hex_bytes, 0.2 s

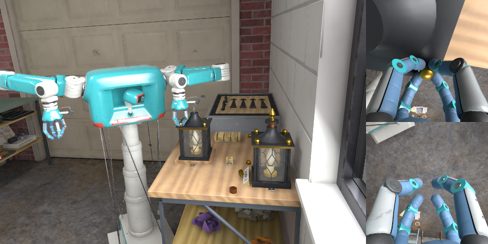R -599 419 1236, 0 100 0, -72 0 -69, 22, tips 0 -18 123, 18 0 124, 0 18 124, -17 0 123. L -35 439 1382, 1 100 0, 70 0 -72, 15, tips 0 12 122, 12 0 122, 0 -17 123, -16 0 123. Base. Camera 645, -2 30 95, 100 6 0

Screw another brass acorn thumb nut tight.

800800800800800800D298008008008008008008008008008008008008048007FC7F97F9D5FFF08008008008008008008008017F2800800800800800800
